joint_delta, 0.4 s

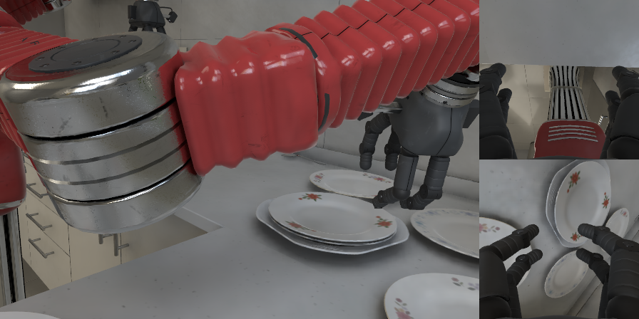R joints -40 79 67 83 -69 93 119, 404 -617 982, 36 43 -83, 53 63 56, 47, tips 19 -32 147, 18 31 147, -18 31 146, -18 -32 147. L joints 128 25 -93 94 -60 98 -19, 467 67 1111, 0 0 -100, 0 -100 0, 126, tips 18 74 147, 18 -74 147, -18 -74 147, -18 74 147. Torso joints 347. Camera -79 -808 1120, 70 67 -24, 70 -71 5

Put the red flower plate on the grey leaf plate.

R506502509493497517500534t500482500i500519500m500519500r500482500
